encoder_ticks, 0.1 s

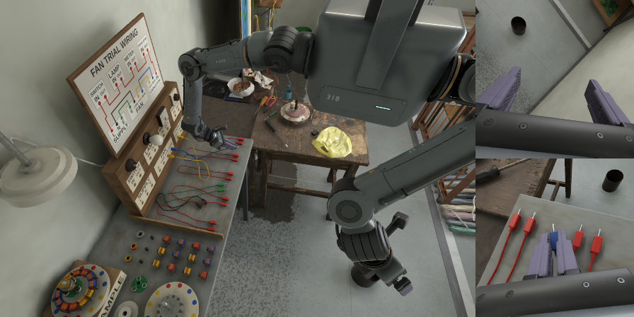R joints -13 76 -68 74 -42 34 127, -64 -490 46, -40 57 -71, 81 59 2, 12. L joints 120 -5 -140 89 -75 41 123, 457 152 387, -22 48 -85, 67 71 22, 94. Torso joints 607. Camera 771 -65 1040, -59 -28 -76, -39 92 -4
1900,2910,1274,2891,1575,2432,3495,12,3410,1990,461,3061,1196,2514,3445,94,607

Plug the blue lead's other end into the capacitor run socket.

1902,2976,1265,2978,1587,2381,3385,0,3410,1990,461,3061,1196,2514,3446,94,607
